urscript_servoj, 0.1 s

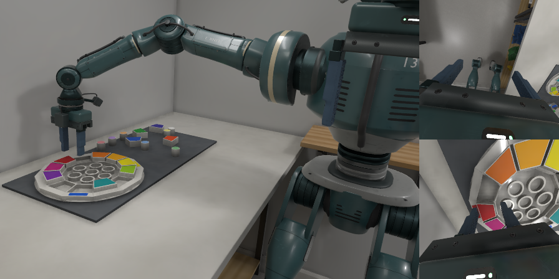R joints -34 106 -15 54 135 -61 129, 300 -730 848, 2 -1 -100, -12 99 -1, 50. L joints 122 16 -99 75 -60 98 -121, 478 51 1126, 0 0 -100, 0 -100 0, 110. Torso joints 352. Base. Camera 874 62 1215, -82 -48 -32, -52 85 7
servoj([-0.5873, 1.8539, -0.2628, 0.9508, 2.3639, -1.0601, 2.2437]) # right
rq_move(139) # right
servoj([2.1274, 0.2787, -1.7357, 1.3138, -1.0525, 1.7043, -2.1165]) # left
rq_move(0) # left
set_torso([0.352])
set_base([0.000, 0.000, 0.0000])

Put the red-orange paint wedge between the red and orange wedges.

servoj([-0.2958, 1.8860, -0.5954, 1.0826, 2.3964, -1.0084, 2.2236]) # right
servoj([2.1265, 0.2793, -1.7364, 1.3166, -1.0538, 1.7019, -2.1151]) # left
set_torso([0.353])
set_base([0.000, 0.000, -0.0001])
